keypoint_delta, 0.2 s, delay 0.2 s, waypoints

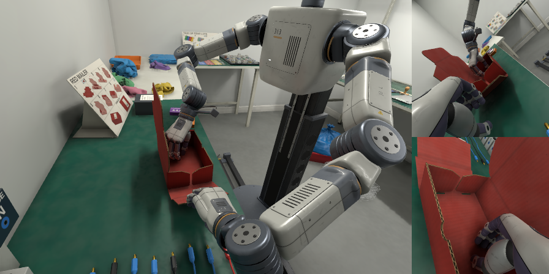R -67 478 646, 0 100 0, -52 0 -85, 20, tips 14 30 125, 21 64 125, 4 65 125, -13 65 122, -28 67 109. L 29 431 344, -26 89 38, 22 44 -87, 31, tips 15 -24 125, 21 -70 125, 4 -70 125, -13 -71 121, -28 -72 109. Base. Camera 496, 3 52 85, 100 -6 0

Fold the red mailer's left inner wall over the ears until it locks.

R500517502501500505496500497t505499500i500500500m500500500l500500500 L496503498502502495500498503t500500500i500501500m501499500r500501500l500500500 B500500500
